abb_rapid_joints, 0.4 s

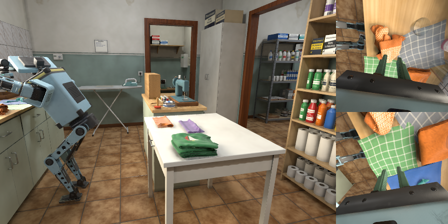R joints 149 27 -90 91 115 -102 -24, 497 -119 1081, 0 -1 -100, 100 0 0, 27. L joints 148 26 -88 90 -66 103 -23, 498 110 1082, 0 0 -100, 100 -1 0, 27. Torso joints 340. Base. Camera -722 1810 1291, -13 -96 -25, -99 14 1
T_ROB_R: MoveAbsJ [148.9,27.4,-90.0,90.7,114.6,-102.3,-24.2], vmax, fine, tool0;
T_ROB_R: g_MoveTo 27.0;
T_ROB_L: MoveAbsJ [147.7,26.3,-88.0,90.0,-66.4,102.8,-23.4], vmax, fine, tool0;
T_ROB_L: g_MoveTo 26.9;
Set_torso [340.3];
Set_base [0.0,0.0,0.0];

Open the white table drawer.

T_ROB_R: MoveAbsJ [149.0,27.5,-90.0,90.9,114.6,-102.3,-24.1], vmax, fine, tool0;
T_ROB_L: MoveAbsJ [147.7,26.3,-88.0,90.2,-66.3,102.8,-23.3], vmax, fine, tool0;
Set_base [-7.8,3.8,-10.7];
